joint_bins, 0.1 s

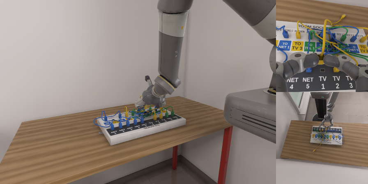R joints -80 50 -45 133 37 -32 121, 581 214 143, 82 -5 -57, 2 -99 11, 7, tips 0 -18 159, 30 95 176, 0 12 161, -30 95 176. Torso joints 812. Base. Camera -152 561 404, 90 -37 -23, -38 -92 -1

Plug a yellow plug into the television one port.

126 140 129 126 134 121 131 0 128 128 128 128 128 128 128 128 128 128 128 128 128 128 128 128
